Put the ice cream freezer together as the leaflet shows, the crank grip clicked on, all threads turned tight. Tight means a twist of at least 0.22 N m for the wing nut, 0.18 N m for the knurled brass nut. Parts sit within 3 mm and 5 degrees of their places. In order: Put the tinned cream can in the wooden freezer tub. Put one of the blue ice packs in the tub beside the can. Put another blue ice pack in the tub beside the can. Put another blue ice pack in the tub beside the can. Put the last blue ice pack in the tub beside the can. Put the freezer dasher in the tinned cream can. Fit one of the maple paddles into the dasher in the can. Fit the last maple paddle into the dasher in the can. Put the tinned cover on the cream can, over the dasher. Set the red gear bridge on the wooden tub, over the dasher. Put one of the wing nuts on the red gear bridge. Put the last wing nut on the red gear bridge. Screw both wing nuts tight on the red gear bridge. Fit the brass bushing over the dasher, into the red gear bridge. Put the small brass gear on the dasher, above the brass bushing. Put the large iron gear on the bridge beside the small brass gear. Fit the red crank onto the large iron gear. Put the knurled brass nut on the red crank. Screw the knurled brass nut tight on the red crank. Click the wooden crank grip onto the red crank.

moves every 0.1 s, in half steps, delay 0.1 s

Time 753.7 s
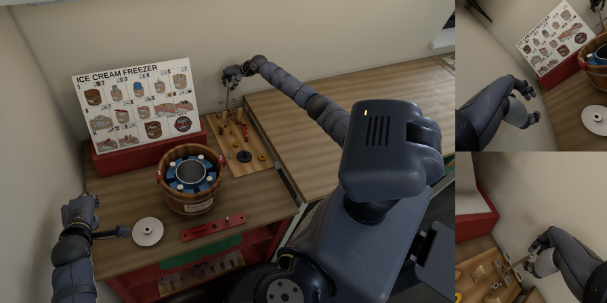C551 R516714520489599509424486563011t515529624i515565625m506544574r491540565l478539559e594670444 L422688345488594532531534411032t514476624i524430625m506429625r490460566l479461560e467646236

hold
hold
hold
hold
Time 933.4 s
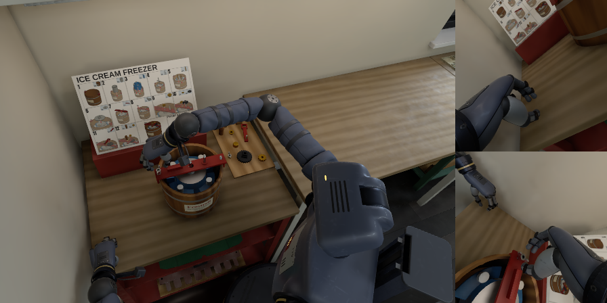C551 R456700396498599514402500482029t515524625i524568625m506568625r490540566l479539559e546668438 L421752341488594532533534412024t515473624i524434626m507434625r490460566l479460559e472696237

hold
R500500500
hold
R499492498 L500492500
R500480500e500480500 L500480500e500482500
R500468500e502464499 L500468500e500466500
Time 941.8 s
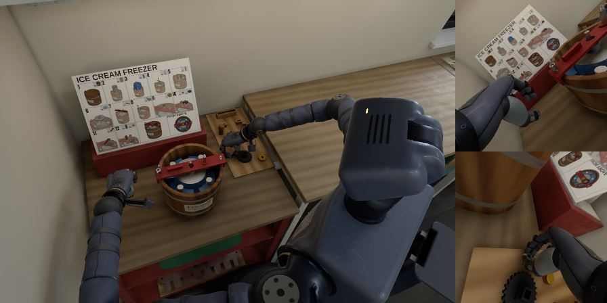C551 R520756454500600500401500514010t515533624i524557626m506558626r490540566l478539560e613669445 L434714384497594534508534406024t515473624i524434626m507434625r490460566l479460559e456658270

Rt500501500i500499500m500499500
Rt500506499i499498499m500498499r500500499l501500499
Rt501511497i499497498m500495498r500500497l501500497
Rt501507498i499498499m500497499
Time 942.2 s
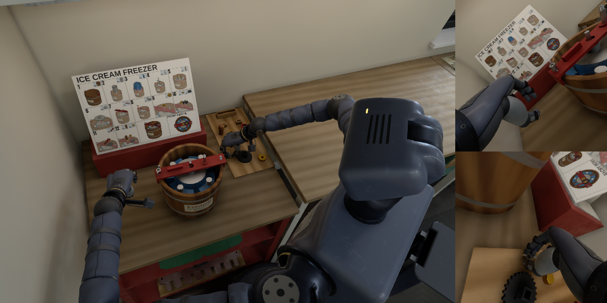C551 R520756454500600500401500514009t515533624i524556626m506558625r490540566l479539559e613669445 L434714384497594534508534406024t515473624i524434626m507434625r490460566l479460559e456658270

Rt501507498i499497499m500496499r500500497l501500497
Rt501507498i499496499m499496498r500500497l501500497
Rr500500497
Rt500508498r500500497l500500498
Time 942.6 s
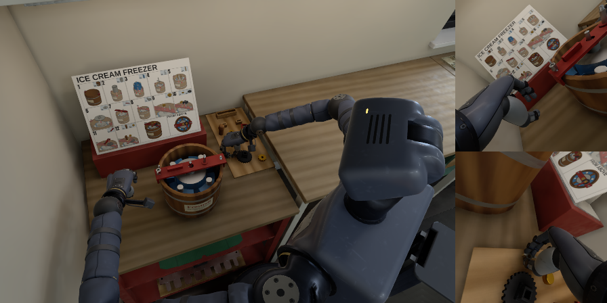C551 R520756454500600500401500514008t515533624i523556626m506557625r490540562l480539555e613669445 L434714384497594534508534406024t515473624i524434626m507434625r490460566l479460559e456658270

Rr500500497l500500498
Rl500501498
hold
Rr500501498l500501499
hold
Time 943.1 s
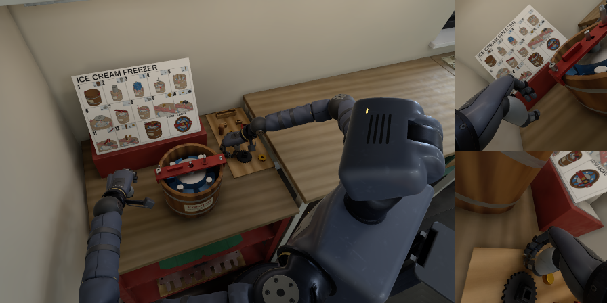C551 R520756454500600500401500514008t515534624i523556626m506557625r491541557l479540552e613669445 L434714384497594534508534406024t515473624i524434626m507434625r490460566l479460559e456658270

hold
R500482500r499501499l500501499e504486505
R501462497e509476508
R502446487500490500500
R506442473500478500500r500502499l500501499
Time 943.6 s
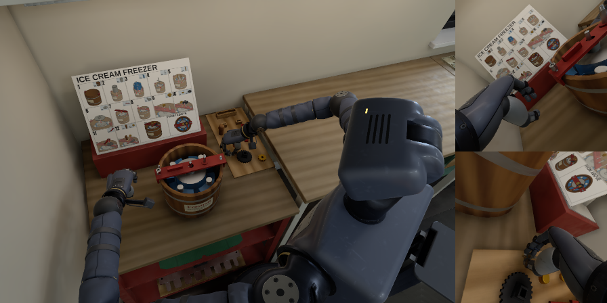C551 R520751454500600500401500513008t515534624i523556626m506557625r490541557l478541551e614666445 L434714384497594534508534406024t515473624i524434626m507434625r490460566l479460559e456658270

R507440464500470500500
R507440459500466500500i499496498m500496498
R509438457500464500500t500510497i499495498m500495498
R509438457499464498500
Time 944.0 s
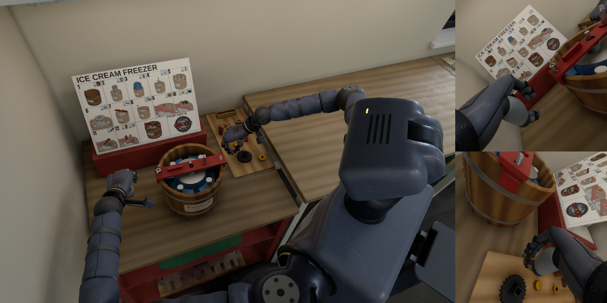C551 R522738446500600500400500490008t515534624i523555625m506557625r490543556l478542551e618660447 L434714384497594534508534406024t515473624i524434626m507434625r490460566l479460559e456658270

R509438457499464498500t500511497
R507438458498464501500
R505440458498464501500
R503442459500464500500
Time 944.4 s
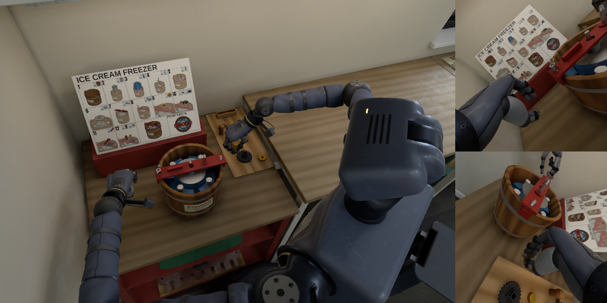C551 R524725437500600500407500464008t515534624i523556625m506557625r490543556l478542551e621656447 L434714384497594534508534406024t515473624i524434626m507434625r490460566l479460559e456658270

R497444461499466498500
R492446463499466498500e477484506
R483446461500464500500e467480507
R476444462498464501500e458486506
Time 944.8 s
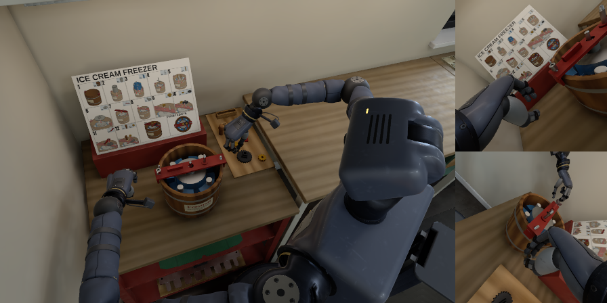C551 R523713428500600501419501441008t515534624i523556625m506557625r490543556l478542551e619653448 L434714384497594534508534406024t515473624i524434626m507434625r490460566l479460559e456658270

R468446460497466499500
R460450463499466498500
R454452465500466500500
R455456467500466500500
